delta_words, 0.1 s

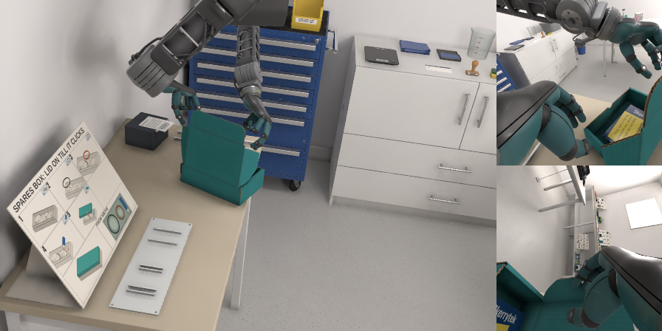R 74 838 1510, -37 74 -56, 75 -11 -65, 33, tips 15 23 124, 25 70 126, 6 71 126, -10 40 66. L -119 842 1636, 23 92 -32, -82 0 -58, 26, tips 16 -27 124, 24 -69 125, 6 -68 125, -10 -40 66. Base. Camera 1017, 4 52 85, 100 -9 0

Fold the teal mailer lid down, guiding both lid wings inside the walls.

R right 4 up 17 near 14 tipaway 4 cw 6 tipright 5 close 1t500500500i499500499m500499500r500500500 L left 1 up 18 near 9 cw 8 tipleft 3 open 4t499503501i500499501m500498501r500500501 B500500500
